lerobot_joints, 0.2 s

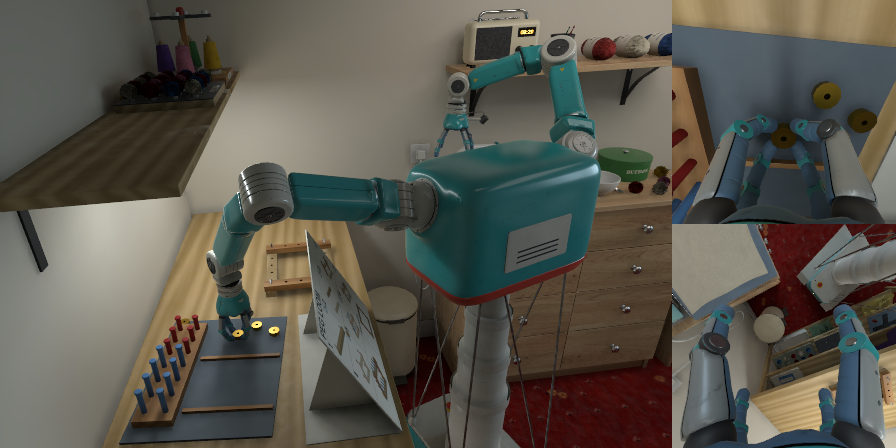R joints 136 57 -122 103 -47 70 140, 430 -197 310, 0 0 -100, 0 100 0, 126, tips 0 -73 123, 72 0 123, 0 72 123, -72 0 123. L joints 55 117 -105 105 -72 40 -77, 201 643 35, 0 0 -100, 43 -90 0, 25, tips 0 18 123, 19 0 124, 0 -20 124, -19 0 124. Torso joints 438. Base. Camera -775 791 792, 82 -37 -44, -43 -90 -5
{"right_j1.pos": 135.9, "right_j2.pos": 57.4, "right_j3.pos": -121.5, "right_j4.pos": 103.2, "right_j5.pos": -46.9, "right_j6.pos": 70.4, "right_j7.pos": 139.6, "right_grip.pos": 100, "right_thumb_x.pos": 0.0, "right_thumb_y.pos": -72.6, "right_thumb_z.pos": 123.2, "right_index_x.pos": 72.4, "right_index_y.pos": 0.0, "right_index_z.pos": 123.3, "right_middle_x.pos": 0.0, "right_middle_y.pos": 72.4, "right_middle_z.pos": 123.3, "right_ring_x.pos": -72.4, "right_ring_y.pos": 0.0, "right_ring_z.pos": 123.3, "left_j1.pos": 55.0, "left_j2.pos": 117.2, "left_j3.pos": -105.2, "left_j4.pos": 104.9, "left_j5.pos": -71.6, "left_j6.pos": 39.5, "left_j7.pos": -77.2, "left_grip.pos": 20, "left_thumb_x.pos": 0.0, "left_thumb_y.pos": 18.4, "left_thumb_z.pos": 123.4, "left_index_x.pos": 18.8, "left_index_y.pos": 0.0, "left_index_z.pos": 123.9, "left_middle_x.pos": 0.0, "left_middle_y.pos": -19.7, "left_middle_z.pos": 123.7, "left_ring_x.pos": -18.7, "left_ring_y.pos": 0.0, "left_ring_z.pos": 123.9, "t1.pos": 438.3, "forward.pos": 0.0, "left.pos": 0.0, "turn_left.pos": 0.0}

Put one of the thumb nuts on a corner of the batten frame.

{"right_j1.pos": 135.9, "right_j2.pos": 57.4, "right_j3.pos": -121.5, "right_j4.pos": 103.2, "right_j5.pos": -46.9, "right_j6.pos": 70.4, "right_j7.pos": 139.6, "right_grip.pos": 100, "right_thumb_x.pos": 0.0, "right_thumb_y.pos": -72.5, "right_thumb_z.pos": 123.2, "right_index_x.pos": 72.3, "right_index_y.pos": 0.0, "right_index_z.pos": 123.3, "right_middle_x.pos": 0.0, "right_middle_y.pos": 72.3, "right_middle_z.pos": 123.3, "right_ring_x.pos": -72.3, "right_ring_y.pos": 0.0, "right_ring_z.pos": 123.3, "left_j1.pos": 56.6, "left_j2.pos": 119.4, "left_j3.pos": -100.5, "left_j4.pos": 109.6, "left_j5.pos": -75.2, "left_j6.pos": 44.7, "left_j7.pos": -70.9, "left_grip.pos": 5, "left_thumb_x.pos": 0.0, "left_thumb_y.pos": 2.4, "left_thumb_z.pos": 115.4, "left_index_x.pos": -3.2, "left_index_y.pos": 0.0, "left_index_z.pos": 110.9, "left_middle_x.pos": 0.0, "left_middle_y.pos": 3.3, "left_middle_z.pos": 110.7, "left_ring_x.pos": 3.3, "left_ring_y.pos": 0.0, "left_ring_z.pos": 110.9, "t1.pos": 438.3, "forward.pos": 0.0, "left.pos": 0.0, "turn_left.pos": 0.0}
